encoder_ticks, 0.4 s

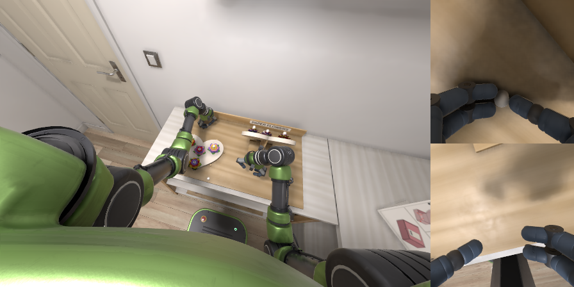R joints -14 -5 127 37 -101 128, 398 -74 111, 0 0 -100, -17 -99 0, 42, tips 0 -30 130, 12 29 131, -12 29 131. L joints 8 28 65 35 -73 117, 678 240 10, 0 0 -100, 63 -78 0, 12, tips 0 16 130, 12 -14 131, -12 -14 131. Torso joints 621. Base. Camera 99 19 811, 49 14 -86, 28 -96 0
1885,1987,3497,2464,904,3506,42,0,-30,130,12,29,131,-12,29,131,2134,2371,2791,2445,1215,3381,12,0,16,130,12,-14,131,-12,-14,131,621,0,0,2048

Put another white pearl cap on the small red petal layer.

1885,1987,3497,2464,904,3506,41,0,-30,130,12,28,131,-12,29,131,2133,2349,2867,2434,1174,3419,0,0,13,129,12,-12,130,-12,-6,130,621,0,0,2048
